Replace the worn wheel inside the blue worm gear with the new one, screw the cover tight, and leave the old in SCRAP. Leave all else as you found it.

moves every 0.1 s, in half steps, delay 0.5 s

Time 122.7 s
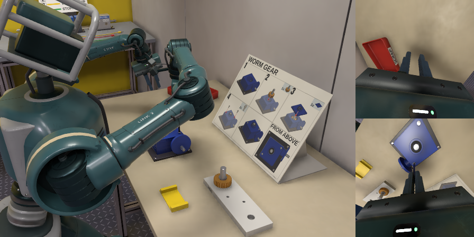C528 R496630510500600500502500600004e505581436 L469633577527595513407529477022e383603572

R500506500500472500500
R500506500
hold
R500504500
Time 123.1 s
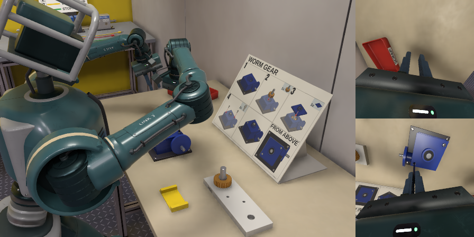C528 R495630511500600500417500556004e505584438 L469633577527595513407529478022e383603572

R500498500
R500484500
R501458498
R507442488500504500500
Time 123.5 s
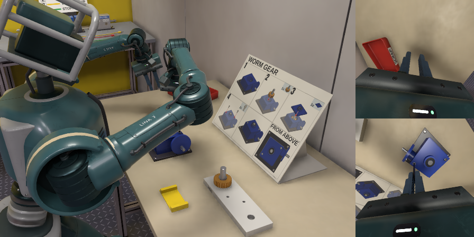C528 R495630511500600500404500527004e505585438 L469633577527595512407529478022e383603572

R524456457503534497500
R544480421506564492500 L500500492500506502495
R555496399508580492500e553480393 L503502456506538509500
R556500395508582492500 L503504417513570517500
R557502392509584494500 L503506398516588521500e538492505
